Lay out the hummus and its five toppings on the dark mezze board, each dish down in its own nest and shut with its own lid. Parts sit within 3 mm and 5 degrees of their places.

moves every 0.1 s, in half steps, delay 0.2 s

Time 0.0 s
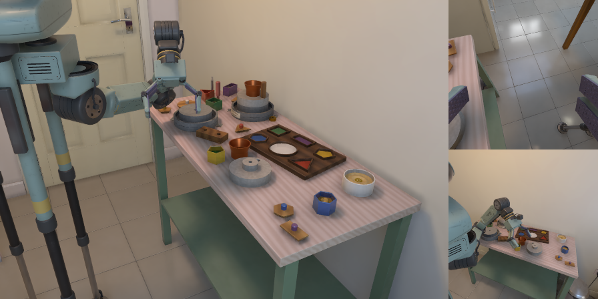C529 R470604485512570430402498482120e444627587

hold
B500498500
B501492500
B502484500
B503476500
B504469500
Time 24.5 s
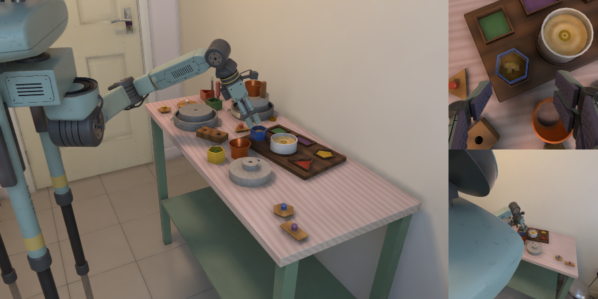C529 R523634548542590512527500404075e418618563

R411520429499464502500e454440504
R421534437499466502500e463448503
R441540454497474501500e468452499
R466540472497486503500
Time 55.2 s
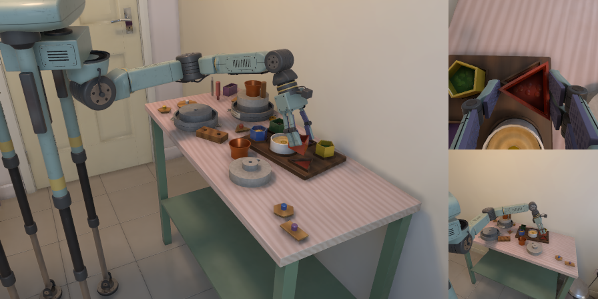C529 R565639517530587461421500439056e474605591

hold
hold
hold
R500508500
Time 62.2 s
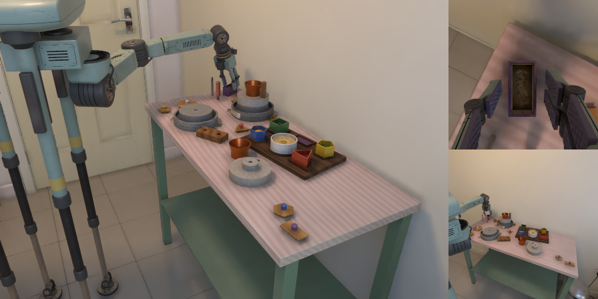C529 R509650681519595526581500441053e416601627

hold
hold
R500500500500500500481
hold
hold
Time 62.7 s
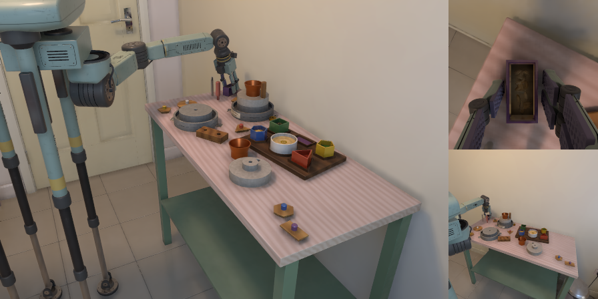C529 R509654681519595526581500441046e416603627

hold
hold
hold
hold
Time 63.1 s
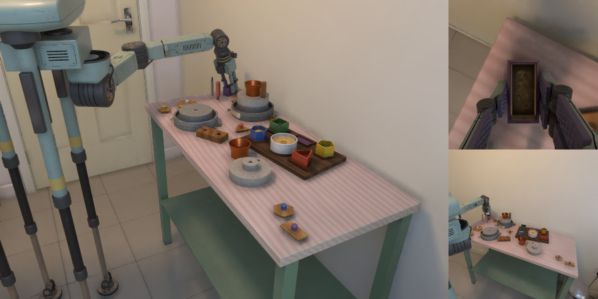C529 R510654681519595526581500441034e416603627

R500500500500500500490
hold
hold
hold
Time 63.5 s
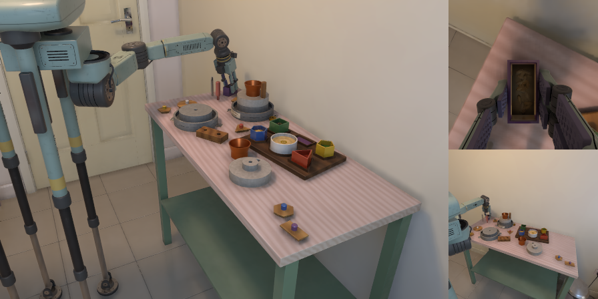C529 R510654681519595526581500441033e416603627

hold
R500486500
R500466500
R501436498500502500500
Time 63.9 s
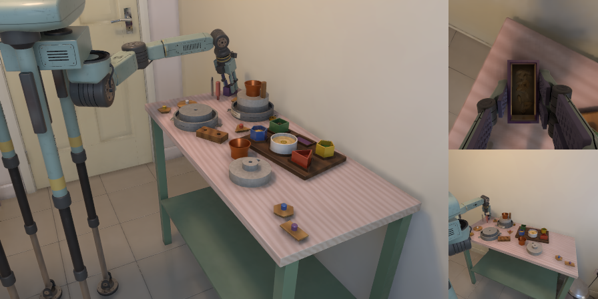C529 R510654681519595526581500441033e416603627

R502412494500508500500
R507396488500516500500
R510392480500522500500
R517392468500530500500
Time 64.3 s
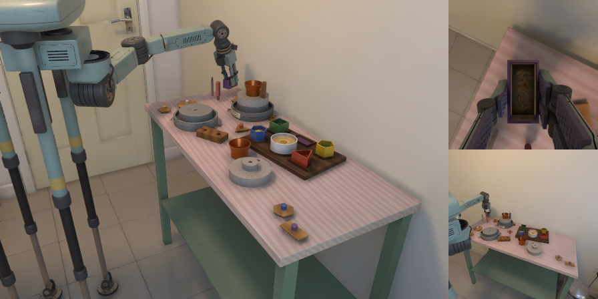C529 R510642680520595526579500439033e417597626

R522400455500534500500e512464490
R533418436500536500500
R541434419500536500500
R546460408500536500500
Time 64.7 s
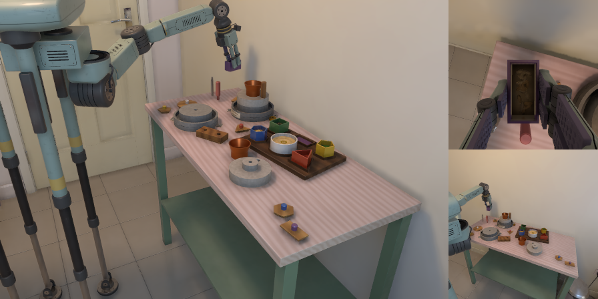C529 R513620674525595521566500424033e419588625

R550478402500536500500
R552494398500536500500
R551498395500536500500
R551500395498538499500
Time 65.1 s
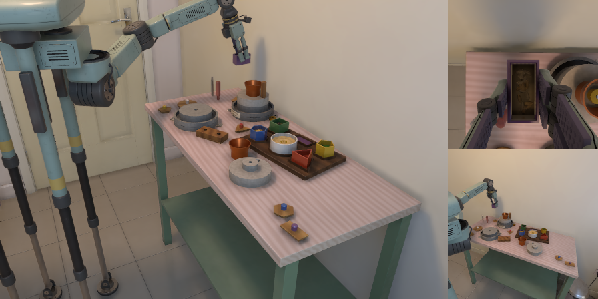C529 R521611658529594515547500412033e423584623

R550500397498536499500
R553500396500536500500
R553500396500536500500
R551498395500538500500
